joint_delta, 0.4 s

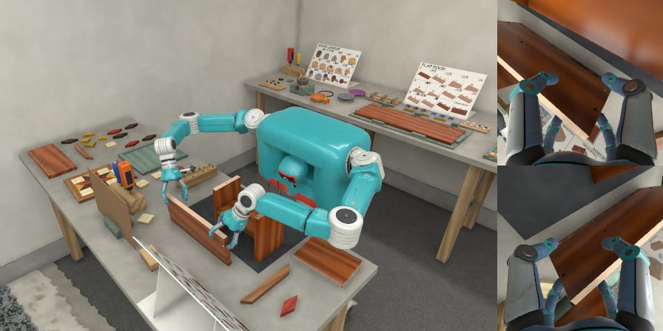R joints 56 70 -44 102 97 -71 20, 500 -273 117, 20 44 -88, 90 27 34, 86, tips 0 -50 123, 49 0 124, 0 49 123, -45 0 123. L joints 80 40 -67 101 -100 65 -121, 492 20 117, 23 -43 -87, -91 22 -35, 85, tips 0 49 123, 49 0 123, 0 -49 123, -46 0 123. Torso joints 399. Base. Camera 1051 763 967, -57 -63 -52, -73 68 -2

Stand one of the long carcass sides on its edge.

R486507505521509510502499i500500500r512500500 L494501500519495492512499t500499500i500500500m500500500r513500499
